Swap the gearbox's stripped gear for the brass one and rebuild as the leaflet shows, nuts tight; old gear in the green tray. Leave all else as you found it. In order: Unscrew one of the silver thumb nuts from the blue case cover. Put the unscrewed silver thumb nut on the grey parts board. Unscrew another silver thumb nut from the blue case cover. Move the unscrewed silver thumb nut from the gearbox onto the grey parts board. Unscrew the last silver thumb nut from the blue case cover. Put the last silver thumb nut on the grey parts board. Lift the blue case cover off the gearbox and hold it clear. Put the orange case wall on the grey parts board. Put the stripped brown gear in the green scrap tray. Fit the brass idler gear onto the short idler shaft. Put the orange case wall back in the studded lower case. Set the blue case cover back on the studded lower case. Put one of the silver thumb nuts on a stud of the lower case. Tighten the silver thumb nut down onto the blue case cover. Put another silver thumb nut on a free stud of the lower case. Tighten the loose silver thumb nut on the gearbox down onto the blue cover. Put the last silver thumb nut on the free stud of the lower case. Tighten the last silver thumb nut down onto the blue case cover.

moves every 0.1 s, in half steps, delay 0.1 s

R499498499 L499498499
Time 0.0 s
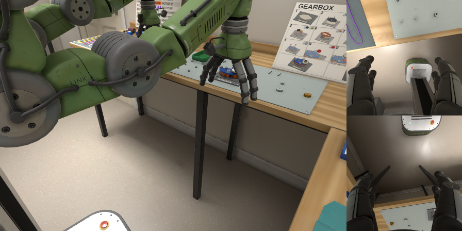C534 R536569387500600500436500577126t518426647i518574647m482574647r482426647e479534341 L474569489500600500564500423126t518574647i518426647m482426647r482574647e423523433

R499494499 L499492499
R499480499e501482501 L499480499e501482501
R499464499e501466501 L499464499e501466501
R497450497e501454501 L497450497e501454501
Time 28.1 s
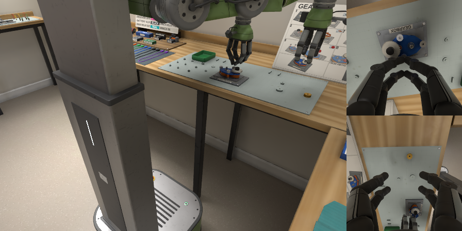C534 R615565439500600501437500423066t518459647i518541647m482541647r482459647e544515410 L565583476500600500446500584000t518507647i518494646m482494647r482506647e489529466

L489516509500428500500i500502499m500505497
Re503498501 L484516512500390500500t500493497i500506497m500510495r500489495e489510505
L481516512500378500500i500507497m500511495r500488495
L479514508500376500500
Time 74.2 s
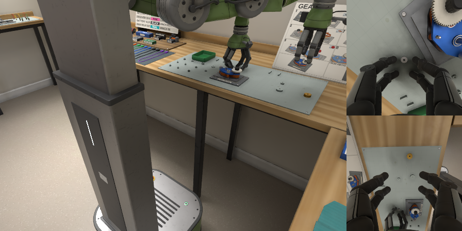C534 R615565440500600500437500423066t518459647i518541647m482541647r482459647e544515410 L569595492500600500403500474030t519523647i518477647m482480646r482520647e493528474

L493470500500520500500t500496500i500504500m500504500r500495500
L486462497500556500500t500497501i500503501m500503501r500497501
L478460495500586500500t500498501i500501502m500501502r500499502
L474462493500600500500t500496501i500503501m500503501r500496501
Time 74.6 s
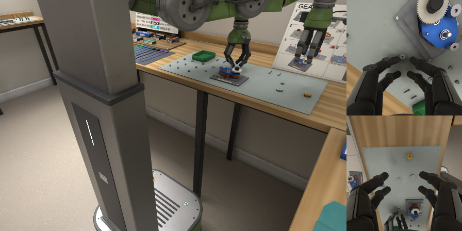C534 R615565440500600500437500423066t518459647i518541647m482541647r482459647e544515410 L567588492501600500400501502019t519518647i518482646m482486646r482514646e491528473

Re503498501 L470470493501604502500t500495500i500505500m500505500r500495500e483518496
L470476493501606502500t500495500i500506500m500505500r500494500
L470484493501608502500t500494500i500506500m500506500r500494500
L470490493500608500500t500495500i500505500m500505500r500494500
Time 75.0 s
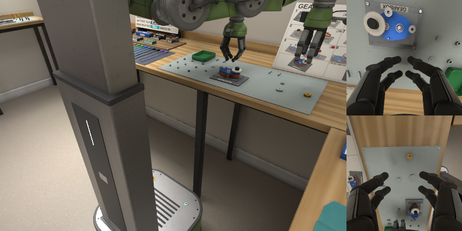C534 R615565439500600500437500423066t518459647i518541647m482541647r482459647e544515410 L562582491501600500430500571008t519512647i518488647m482490647r482509647e486532472

L472492494498608501500t500495500i500506500m500505500
L473494495501606502500t500495500i500506500
L478498495501606502500t500497499i500504499m500505498r500495498
L481500496500608500500t500494497i500509496m500511495r500489495
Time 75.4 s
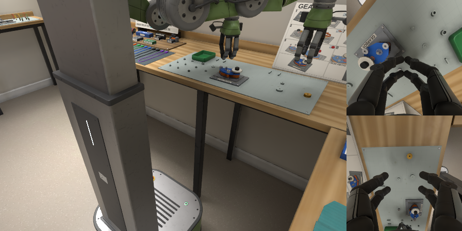C534 R615565440500600500437500423066t518459647i518541647m482541647r482459647e544515410 L557581490501600500492500600000t519507647i518493647m482493648r482506648e483535471

L485500495500608500500t500495497i500507496m500509496r500492496
L487500494501608502500t500496499i500505498m500508497
Re503498501 L489498490500606500500t500496499i500505498r500493497e501520497
L489498486500606500500
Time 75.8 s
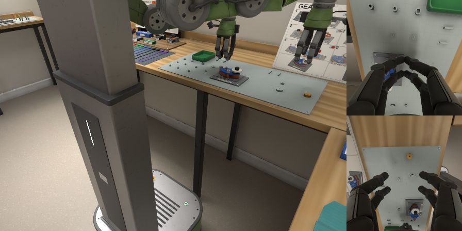C534 R615565440500600500437500423066t518459647i518541647m482541647r482459647e544515410 L554581488500600500567500574000t519506646i518494647m482494647r482506647e481539471

L488500481500608500500m500507497r500493497
L490500476500608500500t500497498r500494497e496506490
L488502474500598500500m500506497e493502488
Re501508502 L487508475500584500500i500505498e489506490
